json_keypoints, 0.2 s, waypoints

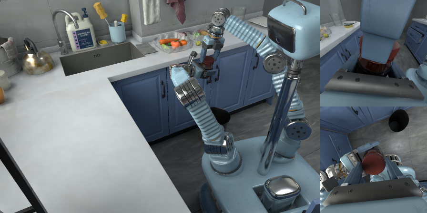R 419 123 138, 15 14 -98, 11 -99 -12, 66. L 435 110 73, 32 -92 -22, -94 -28 -19, 74. Camera -644 609 695, 79 -16 -60, -23 -97 -5
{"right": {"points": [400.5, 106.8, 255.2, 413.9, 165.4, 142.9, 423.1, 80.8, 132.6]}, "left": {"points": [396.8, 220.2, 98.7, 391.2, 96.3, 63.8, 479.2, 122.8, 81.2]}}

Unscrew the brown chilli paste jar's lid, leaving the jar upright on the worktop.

{"right": {"points": [399.8, 106.9, 255.9, 412.5, 173.7, 144.6, 423.4, 73.0, 132.2]}, "left": {"points": [395.3, 218.8, 98.9, 396.1, 96.4, 64.9, 474.3, 121.0, 80.5]}}
